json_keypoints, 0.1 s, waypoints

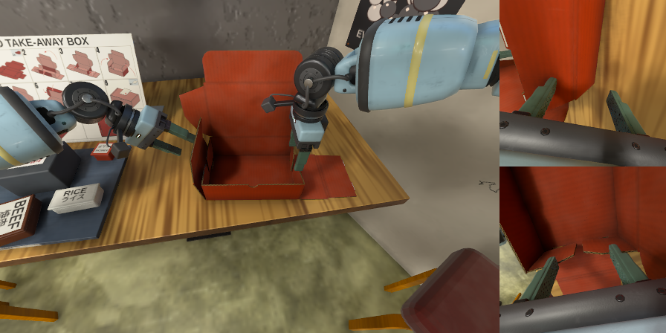R 581 -119 84, 1 2 -100, 100 2 1, 75. L 602 171 94, 16 -71 -68, 17 70 -69, 74. Base. Head 0 50. Camera 224 0 457, 64 0 -77, 0 -100 0
{"right": {"points": [580.0, -121.6, 203.6, 533.4, -120.5, 83.3, 628.4, -118.2, 84.0]}, "left": {"points": [582.7, 257.1, 175.5, 609.6, 204.4, 60.9, 593.6, 138.4, 126.3]}, "base": [0.0, 0.0, 0.000], "head": [0.000, 0.874]}

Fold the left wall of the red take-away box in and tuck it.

{"right": {"points": [580.3, -122.6, 188.0, 530.9, -122.0, 68.6, 626.8, -119.1, 67.4]}, "left": {"points": [574.7, 211.2, 171.5, 615.1, 165.2, 58.9, 594.9, 97.7, 115.4]}, "base": [0.0, 0.1, 0.001], "head": [-0.005, 0.875]}
